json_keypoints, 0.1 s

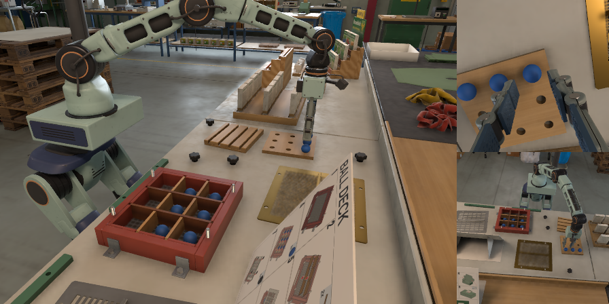R 659 237 88, 0 -1 -100, 0 -100 1, 42. Base. Camera 714 -733 500, -28 84 -46, 95 32 0
{"arm": {"points": [659.6, 237.8, 208.0, 659.2, 268.1, 87.7, 659.5, 205.7, 88.2]}, "base": [0.0, 0.0, 0.000]}

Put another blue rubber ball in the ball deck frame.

{"arm": {"points": [660.2, 237.1, 207.7, 660.0, 268.3, 87.7, 659.7, 206.0, 87.7]}}
